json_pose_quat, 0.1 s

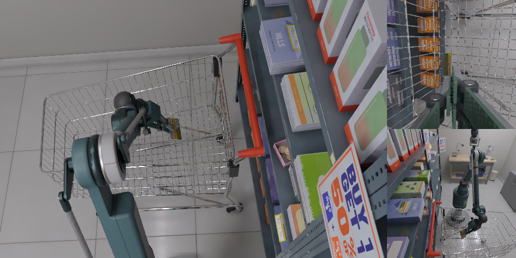R 508 -541 793, -31 -35 -88, 59 66 -47, 0. Camera -153 -134 2381, 33 -27 -91, -73 -68 -6
{"arm": {"position": [0.508, -0.541, 0.793], "rotation": [0.086, -0.348, -0.906, 0.227], "gripper": 0.000}}

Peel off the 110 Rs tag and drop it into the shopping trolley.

{"arm": {"rotation": [0.086, -0.348, -0.905, 0.228], "gripper": 0.039}}
